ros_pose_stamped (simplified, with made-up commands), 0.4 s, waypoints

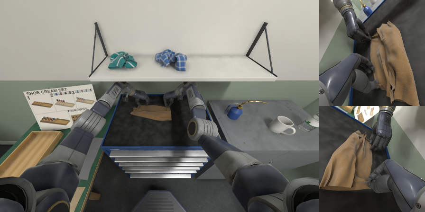R 671 -59 981, -3 5 -100, 37 93 3, 0, tips 14 39 125, 20 52 126, 3 47 125, -12 47 122, -27 49 109. L 684 125 979, 11 -1 -99, -17 98 -3, 29, tips 15 -25 124, 21 -69 125, 4 -69 126, -12 -69 121, -28 -71 109. Base. Head 0 46. Camera 117 0 1549, 69 0 -72, 0 -100 0
right_pose: {position: {x: 0.6709, y: -0.0595, z: 0.9806}, orientation: {x: -0.189, y: -0.982, z: -0.022, w: 0.021}}
right_gripper: {position: 0.0000}
right_thumb: {thumb_x: 0.0142, thumb_y: 0.0393, thumb_z: 0.1250}
right_index: {index_x: 0.0205, index_y: 0.0519, index_z: 0.1260}
right_middle: {middle_x: 0.0031, middle_y: 0.0469, middle_z: 0.1251}
right_ring: {ring_x: -0.0125, ring_y: 0.0468, ring_z: 0.1218}
right_little: {little_x: -0.0272, little_y: 0.0489, little_z: 0.1092}
left_pose: {position: {x: 0.6837, y: 0.1245, z: 0.9790}, orientation: {x: -0.088, y: 0.995, z: -0.009, w: 0.053}}
left_gripper: {position: 0.0288}
left_thumb: {thumb_x: 0.0151, thumb_y: -0.0250, thumb_z: 0.1243}
left_index: {index_x: 0.0214, index_y: -0.0688, index_z: 0.1252}
left_middle: {middle_x: 0.0042, middle_y: -0.0689, middle_z: 0.1257}
left_ring: {ring_x: -0.0122, ring_y: -0.0693, ring_z: 0.1214}
left_little: {little_x: -0.0279, little_y: -0.0710, little_z: 0.1093}
base: {forward: 0.0000, left: 0.0000, turn_left: 0.000}
head: {pan: 0.002, tilt: 0.798}

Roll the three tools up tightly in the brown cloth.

right_pose: {position: {x: 0.6704, y: -0.0594, z: 0.9808}, orientation: {x: -0.189, y: -0.982, z: -0.022, w: 0.021}}
right_thumb: {thumb_x: 0.0167, thumb_y: 0.0600, thumb_z: 0.1168}
right_index: {index_x: 0.0196, index_y: 0.0378, index_z: 0.1201}
right_middle: {middle_x: 0.0040, middle_y: 0.0426, middle_z: 0.1229}
right_ring: {ring_x: -0.0125, ring_y: 0.0470, ring_z: 0.1218}
right_little: {little_x: -0.0276, little_y: 0.0496, little_z: 0.1092}
left_pose: {position: {x: 0.6798, y: 0.1255, z: 0.9746}, orientation: {x: -0.089, y: 0.995, z: -0.008, w: 0.053}}
left_thumb: {thumb_x: 0.0152, thumb_y: -0.0249, thumb_z: 0.1243}
left_index: {index_x: 0.0206, index_y: -0.0690, index_z: 0.1251}
left_middle: {middle_x: 0.0042, middle_y: -0.0688, middle_z: 0.1257}
left_ring: {ring_x: -0.0127, ring_y: -0.0694, ring_z: 0.1214}
left_little: {little_x: -0.0279, little_y: -0.0712, little_z: 0.1093}
base: {forward: 0.0002, left: 0.0000, turn_left: 0.000}
